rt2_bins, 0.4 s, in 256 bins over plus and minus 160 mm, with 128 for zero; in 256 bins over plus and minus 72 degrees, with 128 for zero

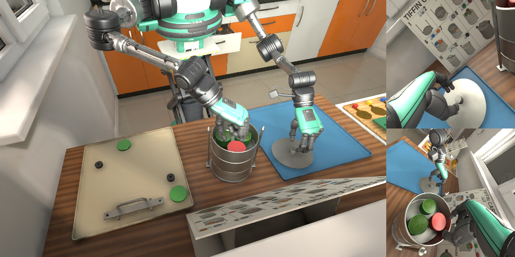R 651 -104 194, 16 -5 -99, 45 89 3, 17, tips 17 26 125, 16 74 126, 6 43 74, -10 40 66, -21 39 60. L 661 159 60, 1 -1 -100, -98 18 -1, 35, tips 15 -22 124, 23 -72 125, 7 -72 126, -10 -40 66, -21 -39 59. Base. Camera 987 -326 624, -68 22 -70, 35 94 -5

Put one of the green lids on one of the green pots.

0 103 59 120 132 137 126 204 127 127 128 128 126 127 128 128 128 128 128 128 128 128 128 128 128 128 128 128 128 161 128 128 128 128 128 128 128 128 128 128 128 128 128 128 128 128 128 128
